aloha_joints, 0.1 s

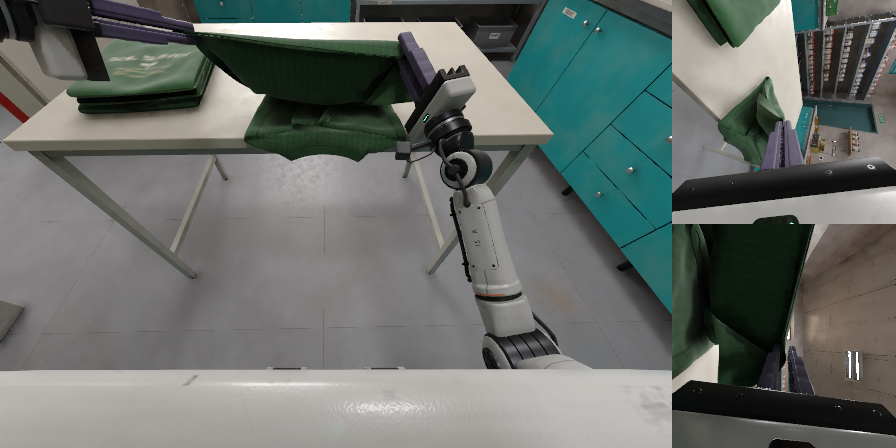R joints 22 7 -12 102 -139 12 -115, 666 -125 945, 87 33 36, -34 -13 93, 15. L joints 106 74 -90 112 -85 35 -75, 586 228 990, 76 -54 -38, 40 -7 91, 3. Torso joints 165. Base. Head 0 55. Camera 142 0 1124, 57 0 -82, 0 -100 0
[1.847, 1.292, -1.566, 1.947, -1.489, 0.610, -1.300, 0.02, 0.385, 0.127, -0.204, 1.776, -2.424, 0.201, -2.015, 0.11, 0.165, 0.000, 0.000, 0.000, -0.001, 0.958]

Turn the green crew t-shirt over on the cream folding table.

[1.847, 1.292, -1.566, 1.947, -1.489, 0.610, -1.301, 0.05, 0.389, 0.180, -0.193, 1.777, -2.389, 0.195, -1.999, 0.11, 0.165, 0.000, 0.000, 0.000, -0.001, 0.957]
